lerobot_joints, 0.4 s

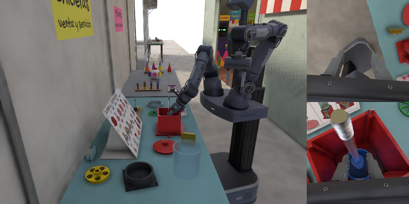R joints -56 74 -17 70 -41 59 112, 521 107 106, 47 -40 -79, -64 -77 0, 32. L joints -9 -7 -30 89 -22 89 26, 309 441 379, 0 0 -100, 74 -67 0, 53. Torso joints 501. Base. Camera 928 1264 641, -24 -91 -34, -96 26 -2
{"right_j1.pos": -55.5, "right_j2.pos": 73.9, "right_j3.pos": -17.0, "right_j4.pos": 69.9, "right_j5.pos": -41.4, "right_j6.pos": 58.7, "right_j7.pos": 112.2, "right_grip.pos": 29, "left_j1.pos": -8.9, "left_j2.pos": -7.2, "left_j3.pos": -29.8, "left_j4.pos": 89.4, "left_j5.pos": -22.3, "left_j6.pos": 89.1, "left_j7.pos": 25.6, "left_grip.pos": 48, "t1.pos": 500.7, "forward.pos": 0.0, "left.pos": 0.0, "turn_left.pos": 0.0}

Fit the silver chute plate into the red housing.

{"right_j1.pos": -58.8, "right_j2.pos": 70.3, "right_j3.pos": -15.9, "right_j4.pos": 70.4, "right_j5.pos": -39.6, "right_j6.pos": 63.0, "right_j7.pos": 111.6, "right_grip.pos": 29, "left_j1.pos": -8.9, "left_j2.pos": -7.2, "left_j3.pos": -29.7, "left_j4.pos": 89.5, "left_j5.pos": -22.3, "left_j6.pos": 89.1, "left_j7.pos": 25.6, "left_grip.pos": 48, "t1.pos": 500.8, "forward.pos": 0.0, "left.pos": 0.0, "turn_left.pos": 0.0}
